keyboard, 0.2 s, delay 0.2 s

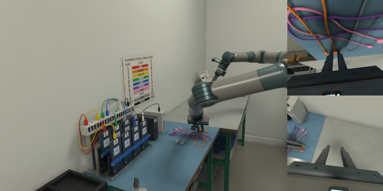R 496 306 1607, -45 87 21, 42 0 91, 46. L 363 549 1363, 29 71 65, -92 0 40, 16. Base. Camera 566, -1 21 98, 100 5 0

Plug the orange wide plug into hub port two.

L> r30 k1 e2 x16
